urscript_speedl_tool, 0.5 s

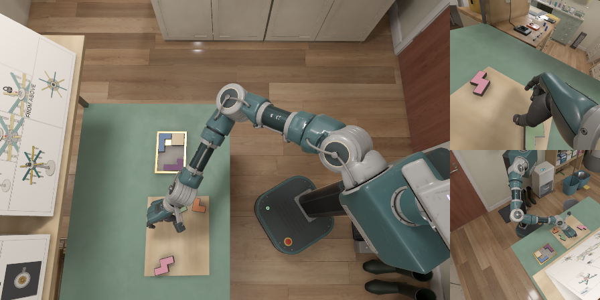R -216 1102 -3, 6 94 -35, -99 1 -15, 42, tips 15 7 125, 15 86 125, 6 43 75, -10 40 67, -21 39 60. Base. Camera 1172, 0 97 24, 100 0 0

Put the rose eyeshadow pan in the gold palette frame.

speedl(in_tool([0.200, 0.053, 0.083, 0.04, -0.20, -0.13]), a=5)
rq_move(142)
set_thumb([0.000, 0.000, 0.000])
set_index([0.000, 0.000, 0.000])
set_middle([0.000, 0.000, 0.000])
set_ring([0.000, 0.000, 0.000])
set_little([0.000, 0.000, 0.000])
set_base([0.000, 0.000, 0.000])
